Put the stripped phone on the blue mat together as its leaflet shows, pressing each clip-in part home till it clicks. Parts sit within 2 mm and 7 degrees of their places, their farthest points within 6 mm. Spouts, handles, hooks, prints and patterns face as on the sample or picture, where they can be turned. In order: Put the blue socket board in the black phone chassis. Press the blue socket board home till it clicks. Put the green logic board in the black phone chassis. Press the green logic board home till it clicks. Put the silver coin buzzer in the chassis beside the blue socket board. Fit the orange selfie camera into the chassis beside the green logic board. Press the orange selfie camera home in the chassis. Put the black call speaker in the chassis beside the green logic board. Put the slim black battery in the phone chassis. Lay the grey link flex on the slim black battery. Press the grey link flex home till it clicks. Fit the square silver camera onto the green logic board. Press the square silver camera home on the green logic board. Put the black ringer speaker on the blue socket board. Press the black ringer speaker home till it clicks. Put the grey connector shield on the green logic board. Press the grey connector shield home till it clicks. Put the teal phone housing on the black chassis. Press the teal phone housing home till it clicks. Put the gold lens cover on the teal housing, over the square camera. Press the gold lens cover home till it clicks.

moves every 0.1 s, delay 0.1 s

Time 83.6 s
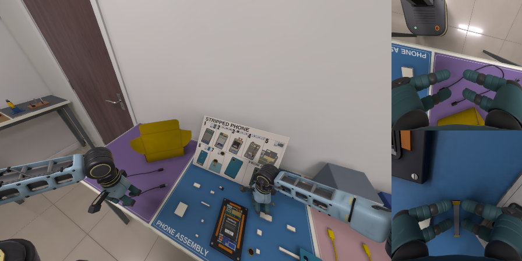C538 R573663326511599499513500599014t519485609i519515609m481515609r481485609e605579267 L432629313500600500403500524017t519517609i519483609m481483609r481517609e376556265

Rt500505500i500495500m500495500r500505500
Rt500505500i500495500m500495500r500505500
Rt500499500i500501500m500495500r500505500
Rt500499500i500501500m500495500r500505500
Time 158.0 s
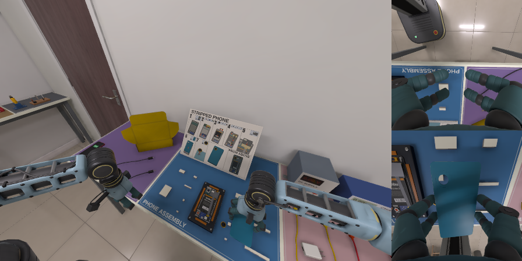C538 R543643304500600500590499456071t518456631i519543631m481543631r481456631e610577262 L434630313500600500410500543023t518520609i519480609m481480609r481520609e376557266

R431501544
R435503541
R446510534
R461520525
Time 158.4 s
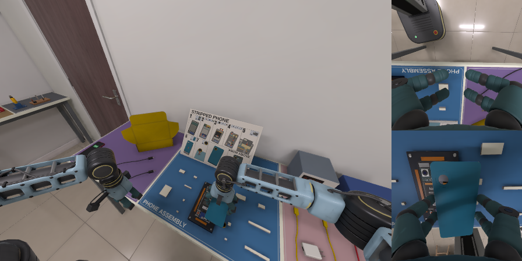C538 R520643319501600499590499456071t518456631i519543631m481543631r481456631e586580281 L434630313500600500410500543023t518520609i519480609m481480609r481520609e377557265

R476525515
R489524508
R497517503
R500510501
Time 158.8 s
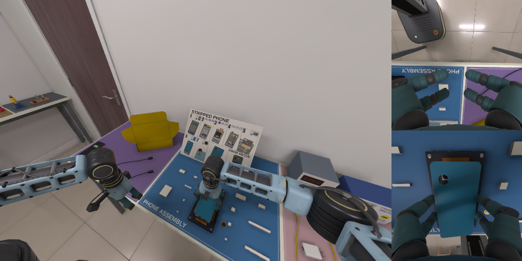C538 R514650323500600500590500456071t518456631i519543631m481543631r481456631e578583283 L434630313500600500410500543023t518520609i519480609m481480609r481520609e377557266

hold
hold
hold
hold
hold
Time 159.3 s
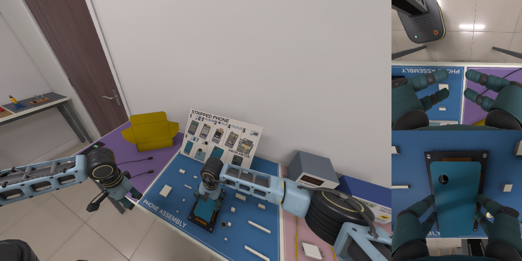C538 R514652324500600500590500456071t518456631i519543631m481543631r481456631e577583283 L434630313500600500410500543023t518520609i519480609m481480609r481520609e376557266

hold
R501499498
R502499498
hold
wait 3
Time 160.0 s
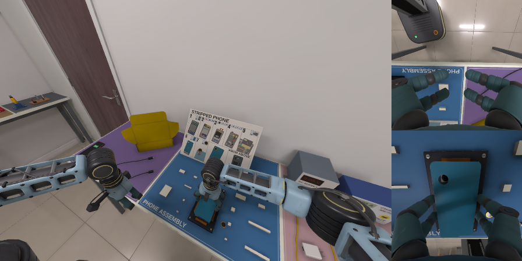C538 R514652323500600500590500456071t518456631i519543631m481543631r481456631e578583283 L434630313500600500410500543023t518520609i519480609m481480609r481520609e376557266

R500503499499499500500
R500507499
R500508499
R500507499
hold
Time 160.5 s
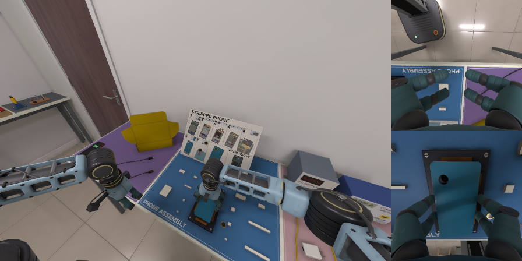C538 R514654324500600499590500456071t518456631i519543631m481543631r481456631e577584282 L434630313500600500410500543023t518520609i519480609m481480609r481520609e377557265

R501503498
hold
hold
hold
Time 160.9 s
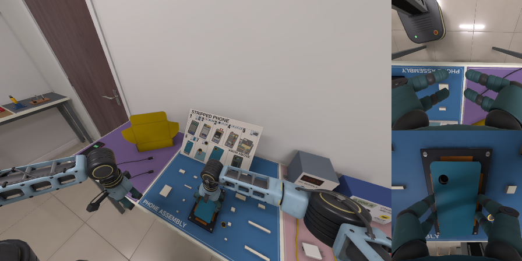C538 R514655323500600499590500456071t518456631i519543631m481543631r481456631e577584282 L434630313500600500410500543023t518520609i519480609m481480609r481520609e376557265

hold
R500499499t500502500i500497500m500497500r500504500
R500498499t500501500i500501500m500501500r500501500
R500495499t500498500i500502500m500502500r500498500
R501493499t500496500i500503500m500503500r500497500
R501489499t500497500r500497500
R501487499i500502500m500502500
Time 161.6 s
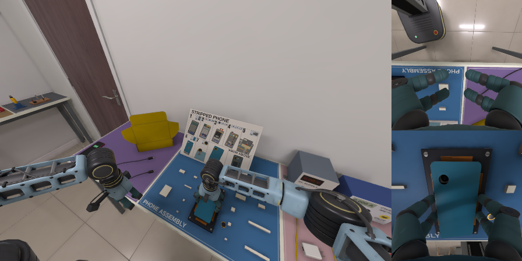C538 R514653323500600499590500456076t518454631i519546631m481545631r481454631e577584283 L434630313500600500410500543023t518520609i519480609m481480609r481520609e377557265

R501489499
hold
hold
hold
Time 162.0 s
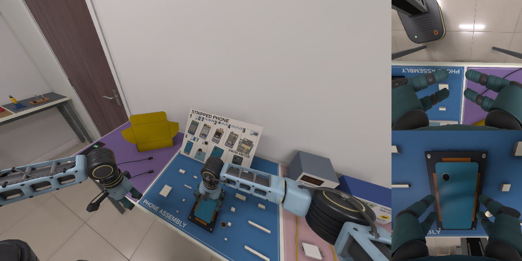C538 R514650324500600499590500456078t518453631i519547631m481547631r481453631e578583283 L434630313500600500410500543023t518520609i519480609m481480609r481520609e376557266

hold
R501500499501500500500t500505500i500494500m500494500r500506500
R501501499t500512500i500488500m500488500r500513500
Ri500488500m500488500
R501502499t500511500i500488500m500488500r500512500
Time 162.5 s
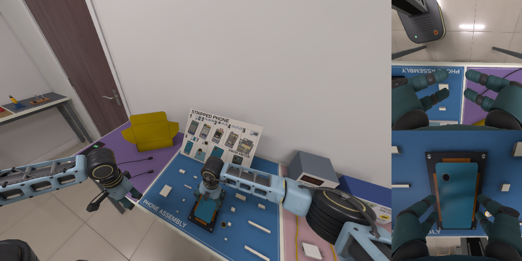C538 R514651324500600500590500456063t518461631i519540631m481540631r481461631e578583283 L434630313500600500410500543023t518520609i519480609m481480609r481520609e377557266

Rt500502500i500496500m500496500r500504500
R501502499t500507499i500489499m500489499r500511499
Rt500502500i500498500m500498500r500502500
R501501499t500507499i500490499m500490499r500509499
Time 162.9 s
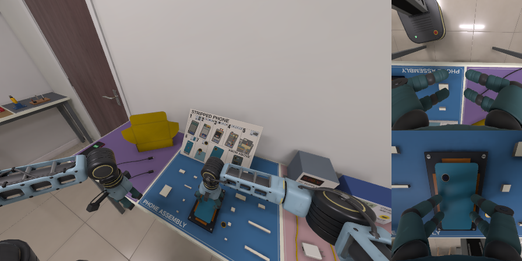C538 R514651324500600500590500456045t519469631i519530631m481529631r481471631e578583283 L434630313500600500410500543023t518520609i519480609m481480609r481520609e376557266

R500501499t500501500i500499500m500500501r500500501
R500502499i500501500m500501500r500499500
R500504499
R501507499m500502500
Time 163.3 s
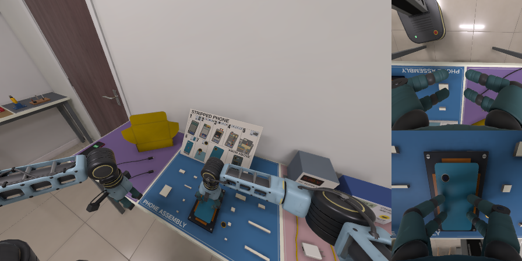C538 R514652324500600500590500456040t519471631i519528631m481528631r481472631e577583283 L434630313500600500410500543023t518520609i519480609m481480609r481520609e376557266

R501510499
R501512499
R501517499
R501522499r500499501
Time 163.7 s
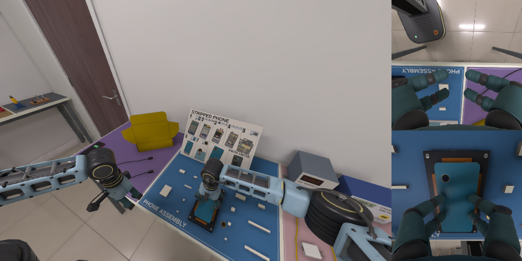C538 R514653325500600501590500456042t519471631i519529631m481529631r481471630e577584283 L434630314500600500410500543023t518520609i519480609m481480609r481520609e377557267

R502522499i500500501
R502520499t500499501
R502515499t500500501r500500501
R502508499t500503500i500494500m500495500r500505500
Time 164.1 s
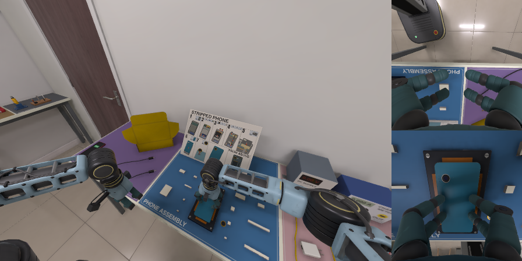C537 R514654326500600501590500457042t519472630i519529630m481530630r481472630e576584285 L434630314500600501410500543023t518520609i519480609m481480609r481520609e377557268

R502501499t500507499i500489499m500489499r500511499
R503495499
R503490499t500505499r500509499
R502485498t500494501i500504501m500507501r500494501
